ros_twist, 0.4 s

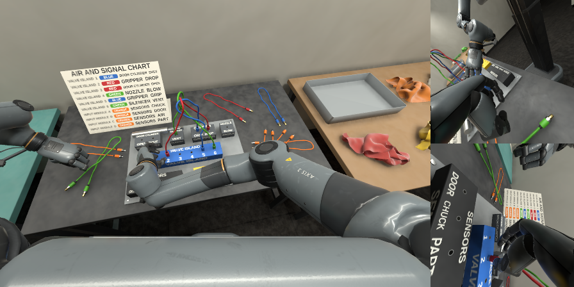R 446 227 106, 55 -35 -75, 55 83 1, 25, tips 16 26 123, 25 67 125, 6 67 125, -16 83 121. L 391 507 132, 0 1 -100, 11 99 1, 8, tips 17 -29 108, 25 -63 108, 6 -44 74, -13 -40 66. Base. Head 0 57. Camera 119 0 716, 54 0 -84, 0 -100 0

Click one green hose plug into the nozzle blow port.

right_twist: {linear: {x: -0.084, y: 0.009, z: 0.119}, angular: {x: 0.05, y: 0.08, z: -0.04}}
right_gripper: {position: 0.025}
right_thumb: {thumb_x: 0.000, thumb_y: 0.000, thumb_z: 0.000}
right_index: {index_x: 0.000, index_y: 0.000, index_z: 0.000}
right_middle: {middle_x: 0.000, middle_y: 0.000, middle_z: 0.000}
right_ring: {ring_x: 0.001, ring_y: -0.014, ring_z: 0.000}
left_twist: {linear: {x: 0.002, y: 0.000, z: -0.002}, angular: {x: -0.01, y: 0.00, z: -0.01}}
left_gripper: {position: 0.008}
left_thumb: {thumb_x: 0.000, thumb_y: 0.000, thumb_z: 0.000}
left_index: {index_x: 0.000, index_y: 0.000, index_z: 0.000}
left_middle: {middle_x: 0.000, middle_y: 0.000, middle_z: 0.000}
left_ring: {ring_x: 0.000, ring_y: 0.000, ring_z: 0.000}
cmd_vel: {linear: {x: 0.000, y: 0.000}, angular: {z: 0.002}}
head: {pan: 0.00, tilt: 0.00}
